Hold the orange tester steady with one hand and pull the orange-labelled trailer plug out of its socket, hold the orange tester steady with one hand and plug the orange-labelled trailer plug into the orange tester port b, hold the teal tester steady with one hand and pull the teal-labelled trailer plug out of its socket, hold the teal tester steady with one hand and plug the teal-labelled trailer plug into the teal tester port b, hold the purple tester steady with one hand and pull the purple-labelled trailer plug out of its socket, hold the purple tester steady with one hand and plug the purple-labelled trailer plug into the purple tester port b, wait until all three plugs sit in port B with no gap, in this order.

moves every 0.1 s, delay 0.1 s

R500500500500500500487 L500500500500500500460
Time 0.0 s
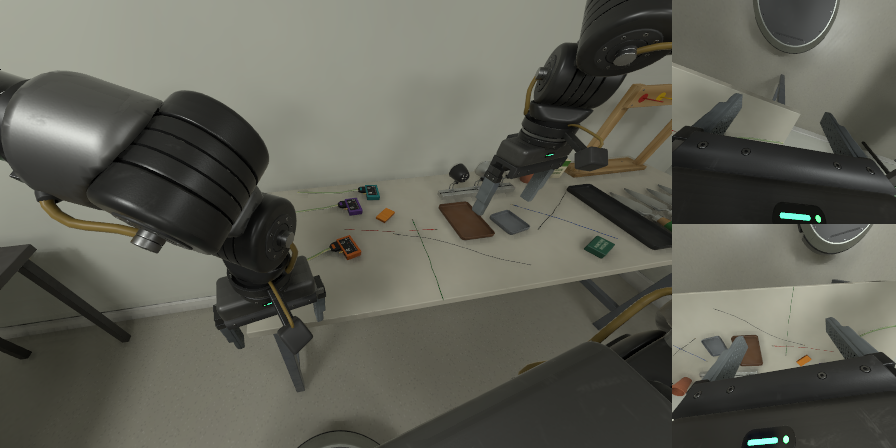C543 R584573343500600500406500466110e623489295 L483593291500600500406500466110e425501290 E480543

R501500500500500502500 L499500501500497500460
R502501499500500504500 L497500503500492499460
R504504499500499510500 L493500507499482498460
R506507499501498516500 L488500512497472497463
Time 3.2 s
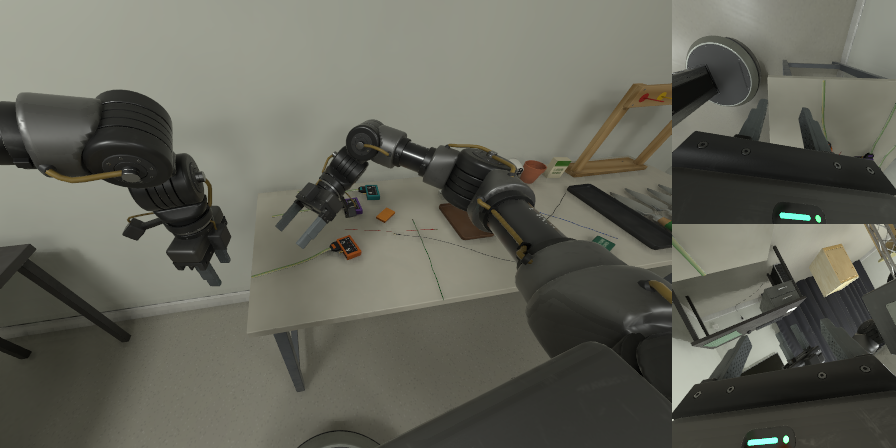C543 R470600344443550435565479427097e563559349 L444601325501600503477497597045e399512286 E480543

R460508498521484498500 L486503511500454498500e493508500
R466506501521485498500 L484503510500457498500e495501498
R474504504519487498500 L485502508500464499500e496499497
R480500504516489498500 L488501507499470499500e496501498
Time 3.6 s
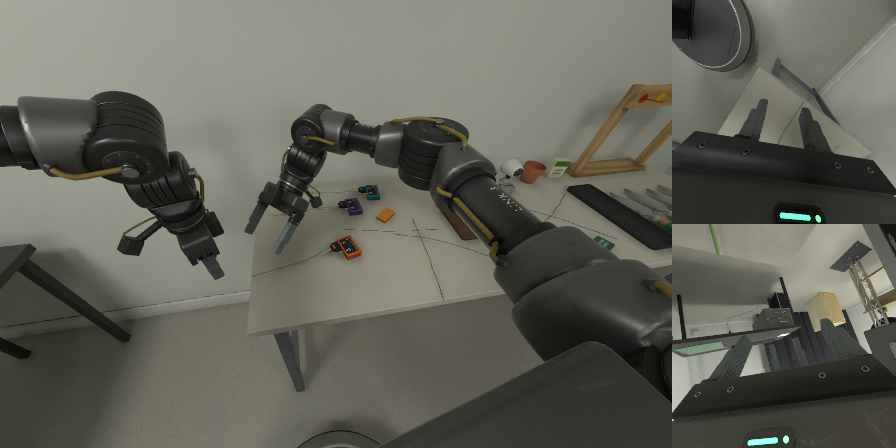C543 R459602345456567440577494437097e540545346 L440603329502600503433499574045e397514285 E480543

R487500504512492498500 L491501505499478499500
R491499503508495499500 L494501503500486499500
R495500503505498499500 L497501502500493500500
hold
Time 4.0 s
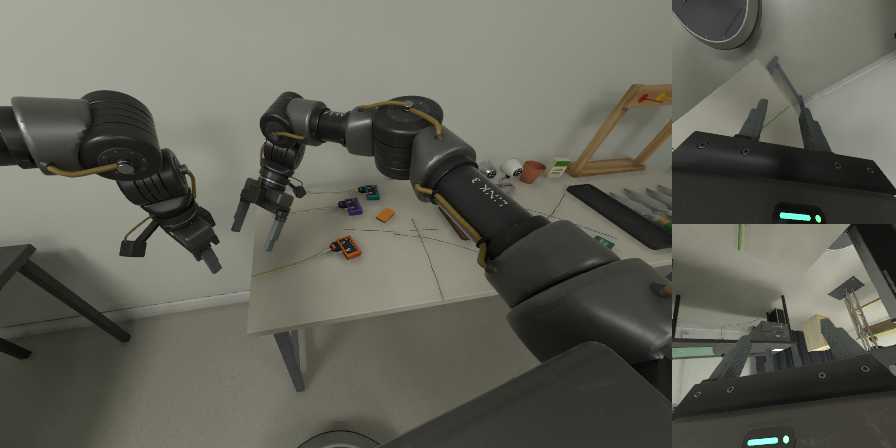C543 R454602346462575446582500443097e531540343 L437603330502600503418500557045e396515285 E480543

hold
hold
hold
B500500499
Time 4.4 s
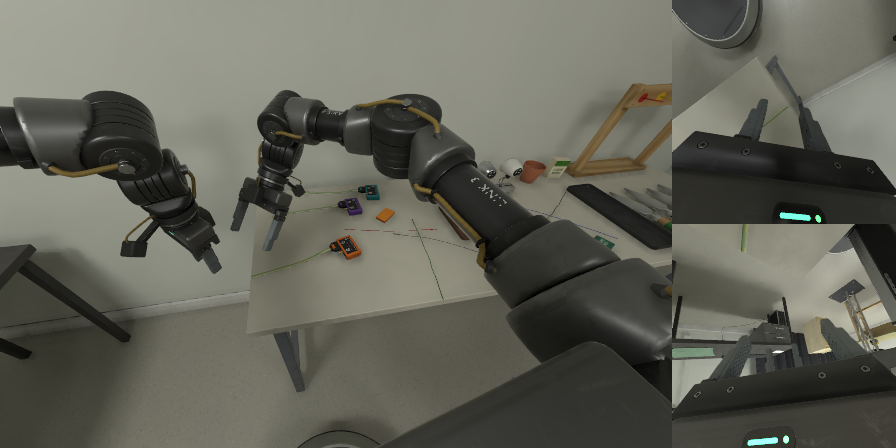C543 R454602346462575446582500443097e531539343 L437603330502600503418500557045e396515285 E480543

B503500491
L500499500 B508500478
B514500462
R502501503 L502501503 B519499449
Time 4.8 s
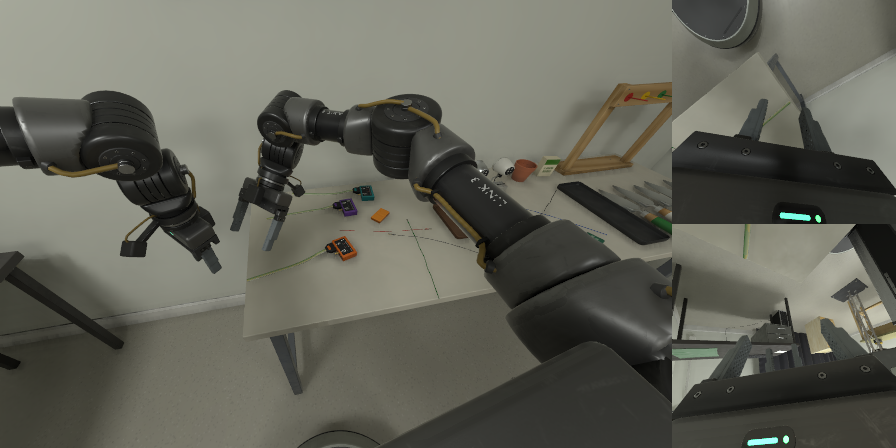C543 R454602346462575446582500443097e531539344 L437603331502600503418500557045e396515286 E480543

R503501503 B523499437
B526498430
L502499500 B528498426
B528498424
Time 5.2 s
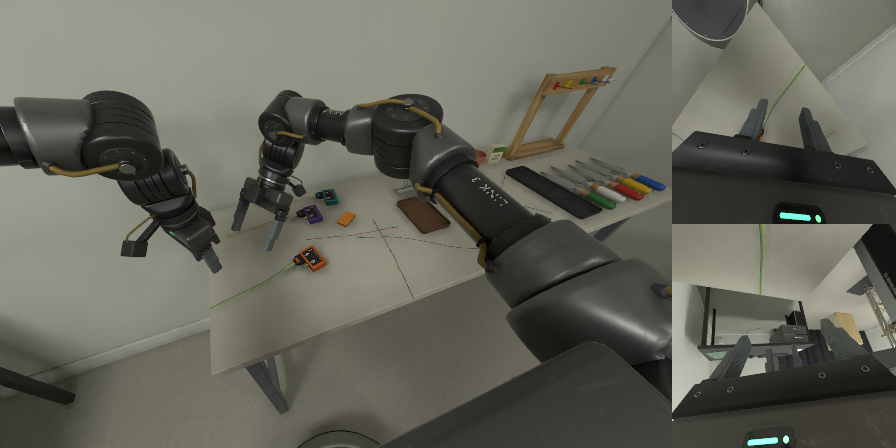C543 R455602346462575446582500443097e531539343 L437603330502600503418500557045e396515285 E480543

B528498425
L500500500 B526498430
B523499440
B519499451
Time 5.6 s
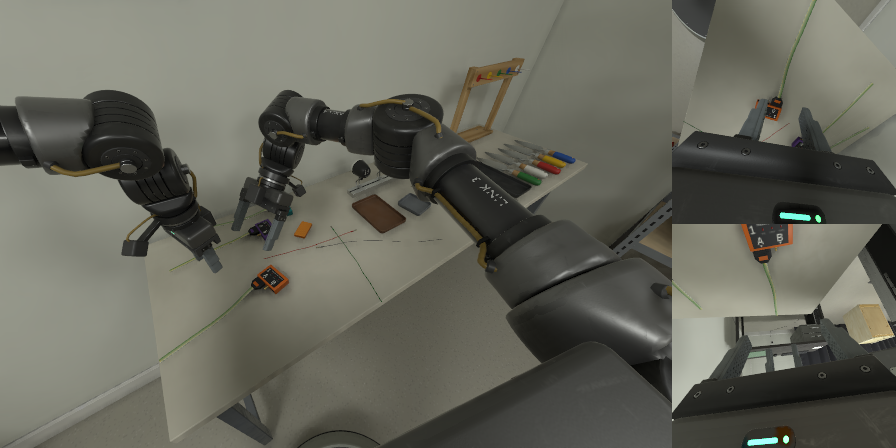C543 R455602346462575445582500443097e529539342 L437603330502600502418500557045e395515282 E480543

B514499462
R499499498 L499499498 B508500477
R499499498 L499499498
R498499497 L498499497
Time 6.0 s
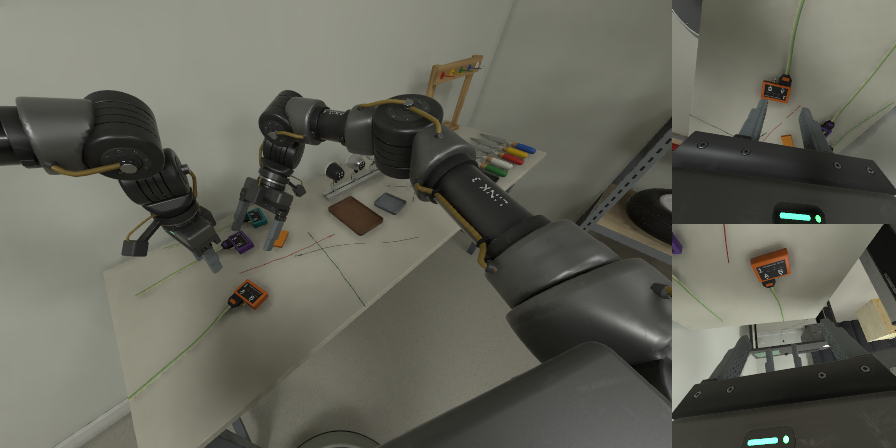C543 R455602346462575445582500443097e531539343 L437603330502600502418500557045e395515285 E480543

hold
hold
hold
hold
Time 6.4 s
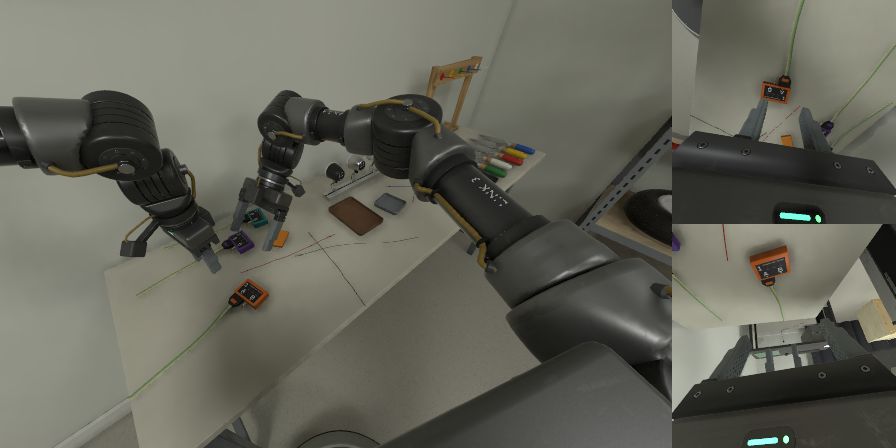C543 R454602346462575446582500443097e531539343 L437603330502600503418500557045e395515285 E480543

hold
hold
R497512497 L497512497
R494526496 L494526496
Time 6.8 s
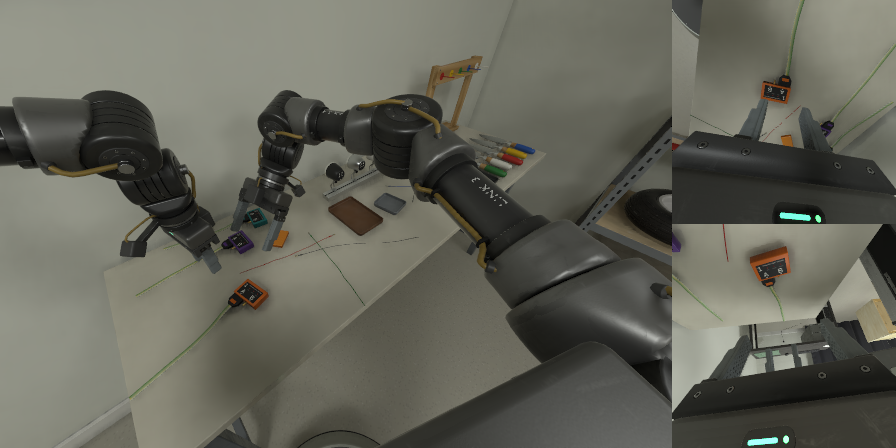C543 R454604346462575446582500443097e531540344 L436606330502600503418500557045e395516286 E480543

R492541494 L492541494
R491548495 L491547495
R492553495 L493552495
R494552496 L495551496e494534506
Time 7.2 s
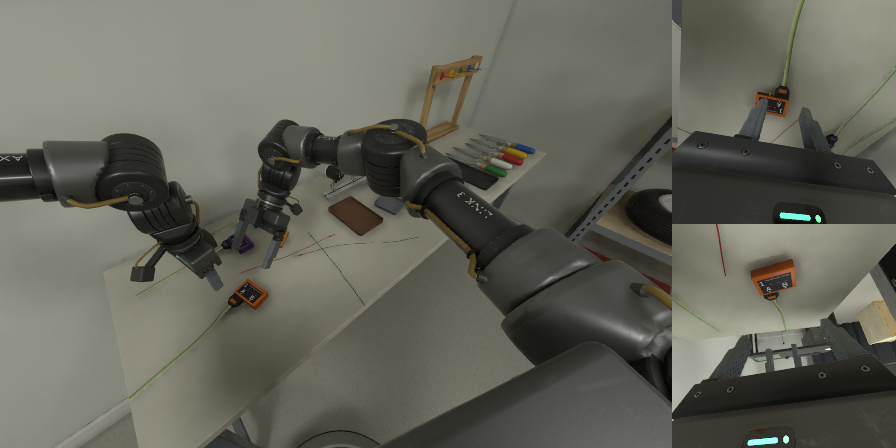C543 R451621344462575445582500443097e527552342 L433622328502600502418500557045e392528287 E480543

R497545498 L497546497501499500500e498530506
R499538499 L498538498e500524505
R500527499 L500527499
R500518499 L500517500
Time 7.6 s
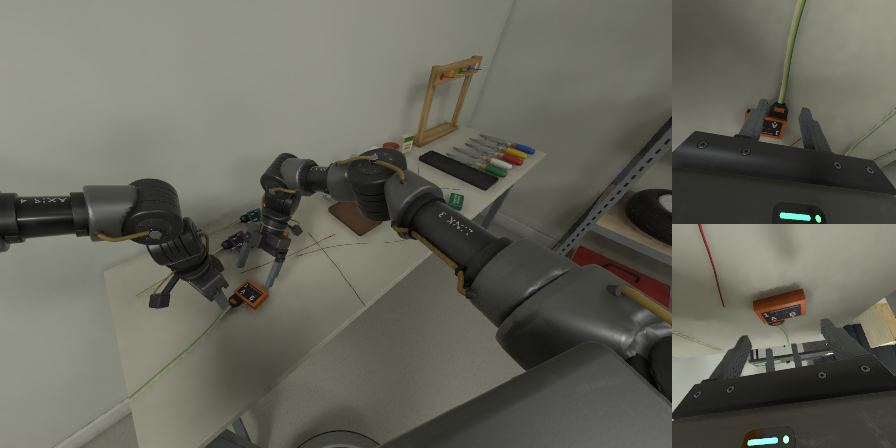C543 R450636343462575445582500443097e523561340 L432638327502600503418500557045e391538289 E480543

R500508500 L500508500
R500504500
R500501500500499500500
L500500500
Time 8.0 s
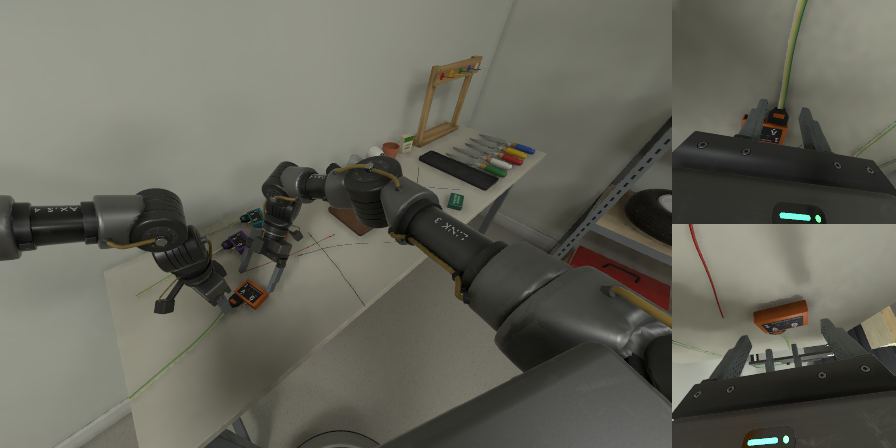C543 R450639343463575445582500443097e522563339 L432640327502600503418500557045e391540290 E480543

L500500500
hold
hold
R498505497 L503504502495500503500
R495511494 L506510505489500507500
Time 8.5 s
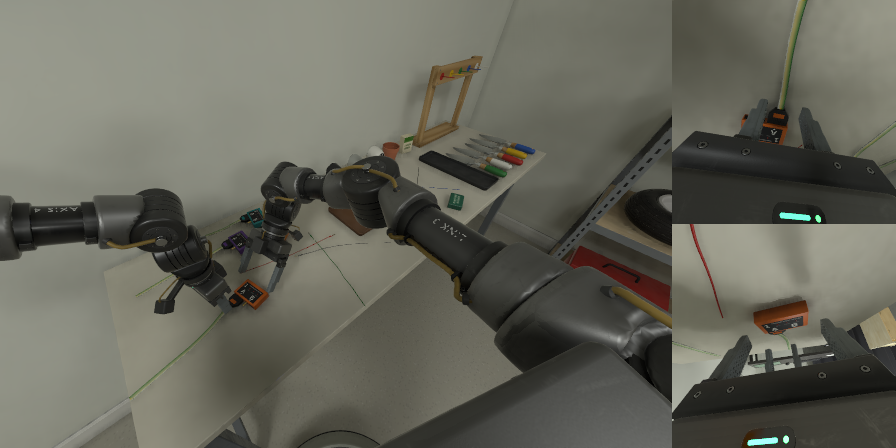C543 R450639343463575445582500443097e521563339 L432640327501600501417500556045e393540291 E480543

R494517492 L508515507485500510500
R496519494501500500500 L508516508485500510500
R497517494 L506514506490500507500
R497511496501500501460 L504512504
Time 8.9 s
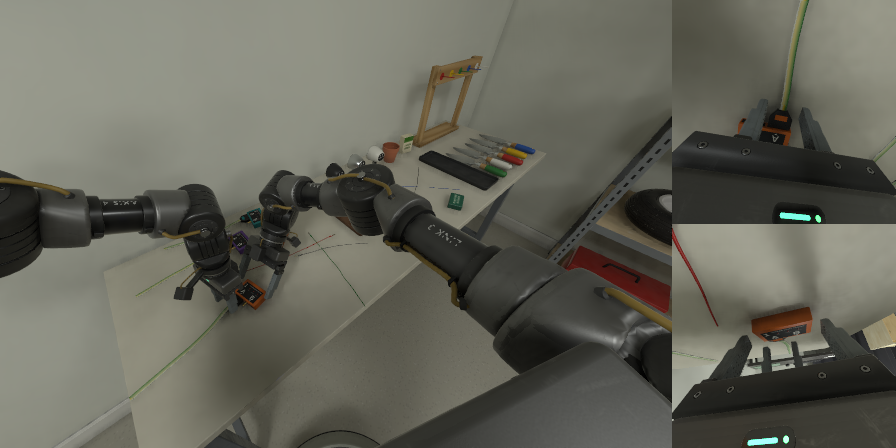C543 R448646340463575446583500444097e519567336 L435646330489598483417501557045e412545300 E480543

R498505498500500500460 L501509502
R499502499500500500460 L501506502
R500500500500500500460 L501503503
R501500500500500500490 L502501503
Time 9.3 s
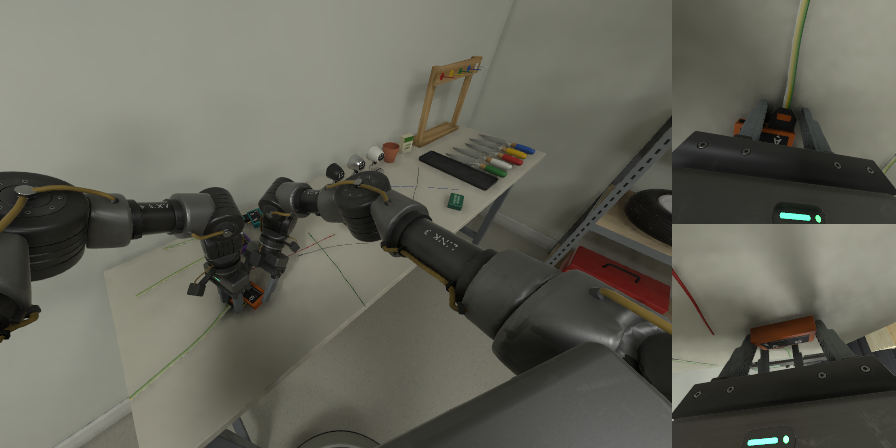C543 R448647340462575446583500444079e519569336 L436649331489598483417501556045e414548301 E480543

R501500500500500500490 L503500503
R500500499500500500490
R499500499 L502500502
hold
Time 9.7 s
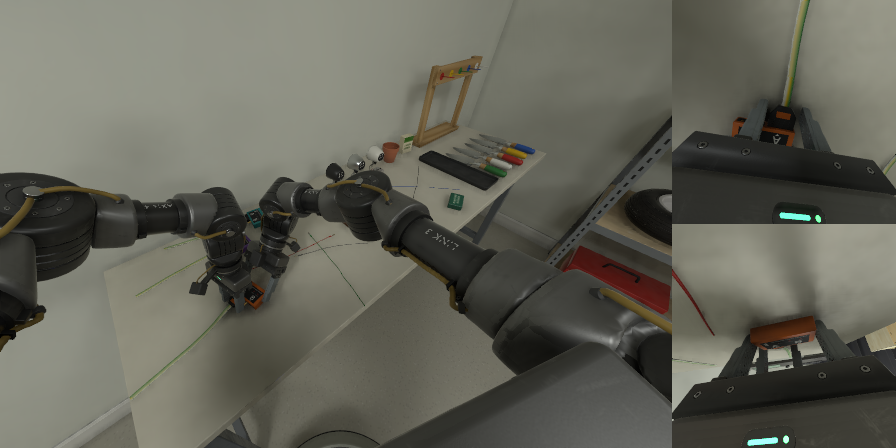C543 R448647340463575446583500444079e519568337 L436649332488598482418500557045e415548301 E480543

hold
L501500500500499500460
L501500500500499500460
L501500501501500500460
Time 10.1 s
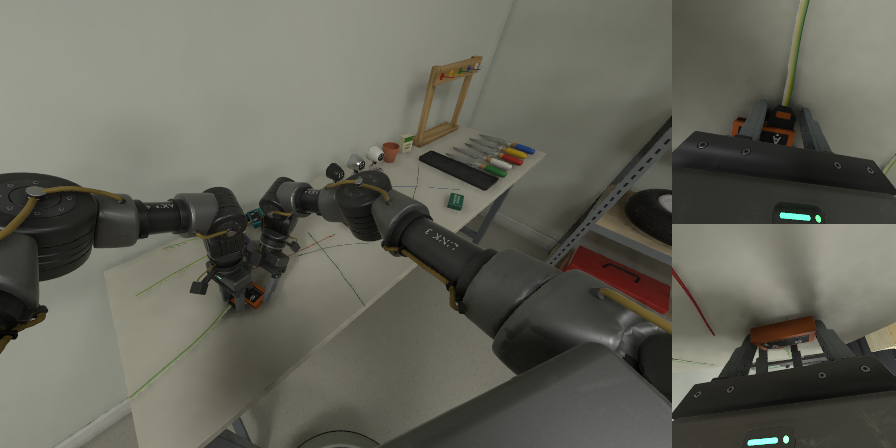C543 R448647340462575446582500443079e519568336 L437649332488598482417500556041e416548301 E480543

L501500501501500499465
hold
hold
hold
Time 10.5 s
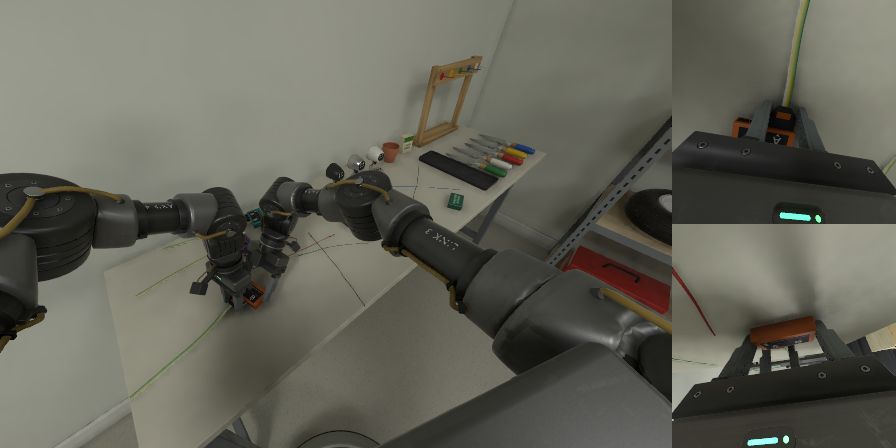C543 R448647340463575446582500443079e519568336 L436649332488598483417500556034e415548301 E480543

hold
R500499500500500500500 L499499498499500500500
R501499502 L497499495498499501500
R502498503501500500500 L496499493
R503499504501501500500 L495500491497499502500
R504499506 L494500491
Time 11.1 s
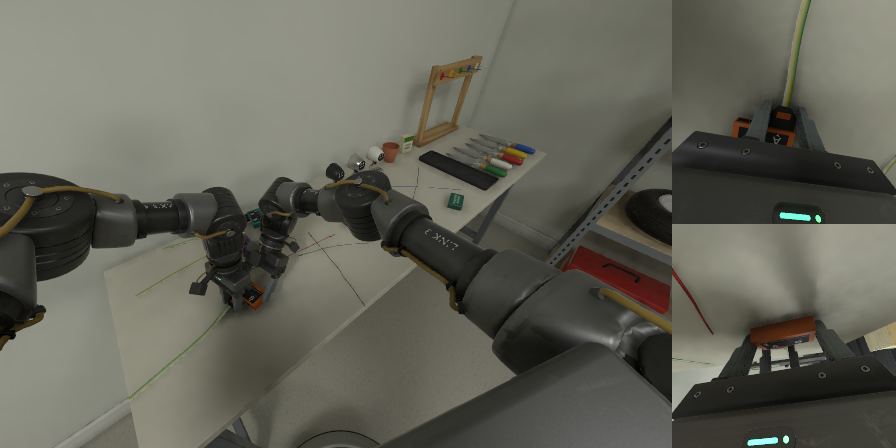C543 R447647339463575445583501444079e519568337 L436648331488597481417500556034e415548301 E480543

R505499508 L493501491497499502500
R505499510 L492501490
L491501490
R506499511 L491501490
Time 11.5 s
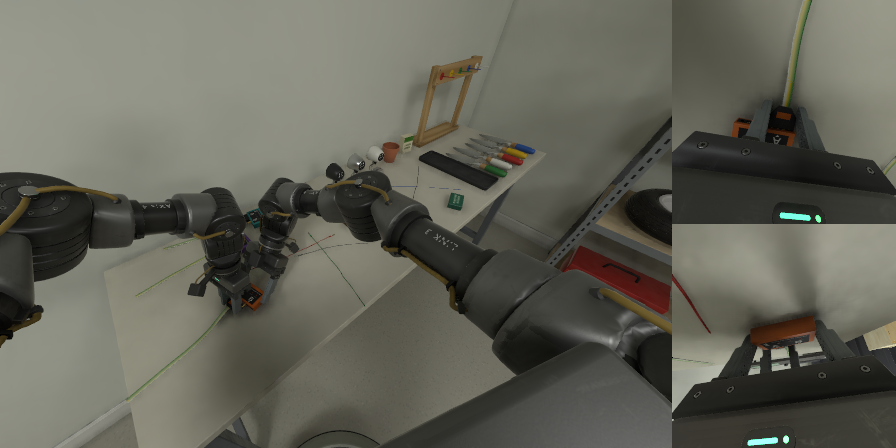C543 R448647339462575445583501444079e519569336 L435648329487597480416500555036e414548301 E480543

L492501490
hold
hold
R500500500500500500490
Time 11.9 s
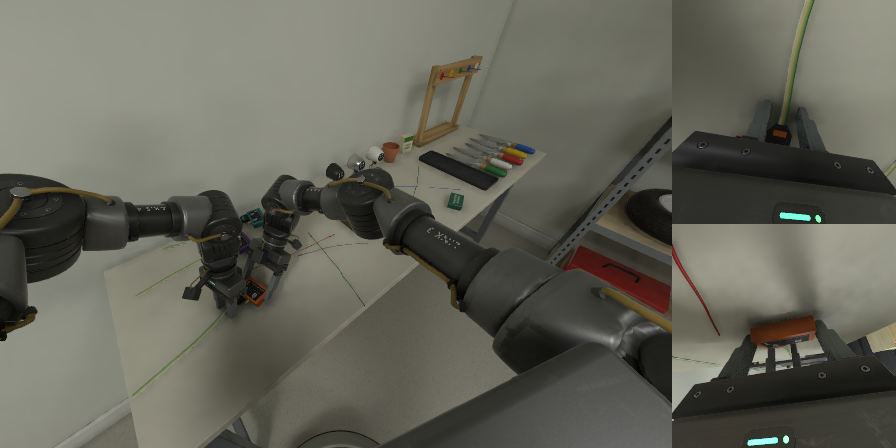C543 R449647342462575446582501443080e520568337 L433649327487597479416500555025e412548300 E480543

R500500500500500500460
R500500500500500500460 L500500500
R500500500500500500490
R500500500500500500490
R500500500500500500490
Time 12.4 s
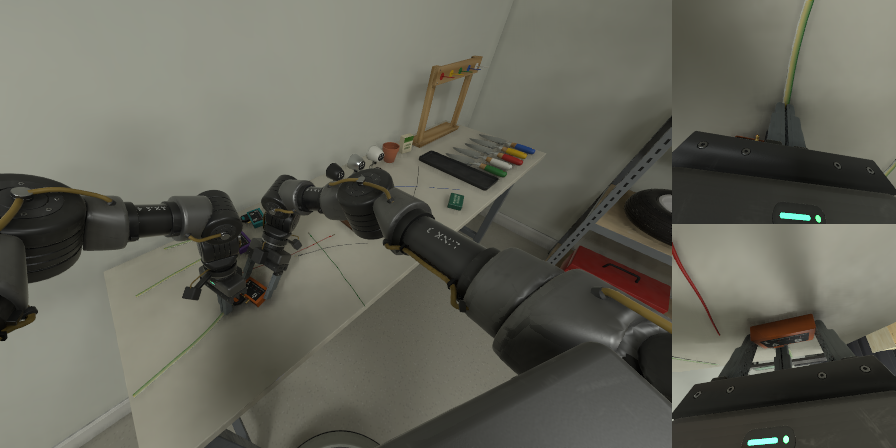C543 R449647342462575446582501443079e520568337 L433649327487597479416500555001e413548300 E480543

hold
L500500500500500500540
L500500500500500500540
L500500500500500500540
L500500500500500500539
hold
